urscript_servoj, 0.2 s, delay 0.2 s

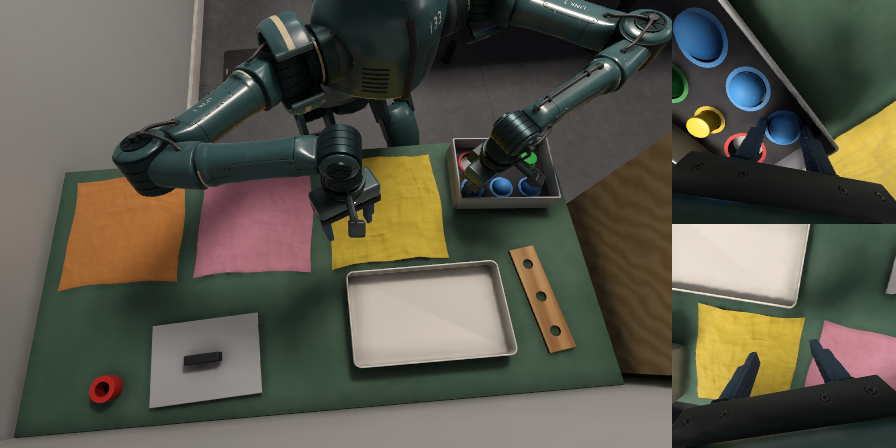R joints 116 65 -93 127 -78 95 -117, 368 -244 146, 18 0 -98, 0 -100 0, 70. L joints 99 31 -97 115 95 -84 96, 377 77 34, 0 0 -100, 21 -98 0, 46. Torso joints 255. Base. Camera 575 -362 798, -31 14 -94, 44 90 -1
servoj([2.0231, 1.1286, -1.6266, 2.2225, -1.3615, 1.6554, -2.0466]) # right
rq_move(92) # right
servoj([1.7192, 0.5411, -1.6940, 2.0110, 1.6651, -1.4735, 1.6685]) # left
rq_move(148) # left
set_torso([0.255])
set_base([0.000, 0.000, 0.0000])

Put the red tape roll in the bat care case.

servoj([2.0225, 1.1293, -1.6271, 2.2235, -1.3625, 1.6546, -2.0463]) # right
servoj([1.8105, 0.5451, -1.6405, 1.9963, 1.7781, -1.5348, 1.6513]) # left
set_base([0.000, 0.000, -0.0002])
